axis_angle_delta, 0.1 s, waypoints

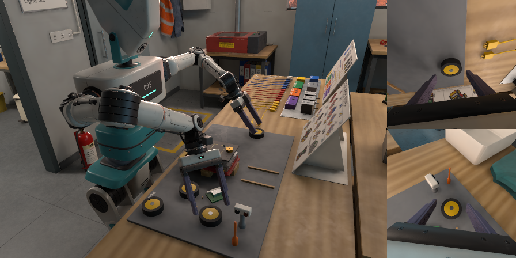R 477 -204 60, 41 -41 -81, -70 -72 0, 94. L 472 375 59, 57 0 -82, 0 100 0, 94. Base. Camera 732 -789 658, -41 79 -46, 90 43 -5

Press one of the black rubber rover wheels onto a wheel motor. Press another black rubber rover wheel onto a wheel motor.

right position: 0.0 0.0 0.1; rotation: 0.46 0.27 -0.85 0.7
left position: 0.0 0.0 0.0; rotation: 0.16 0.12 -0.98 0.1
base: 0.0 0.0 0.0
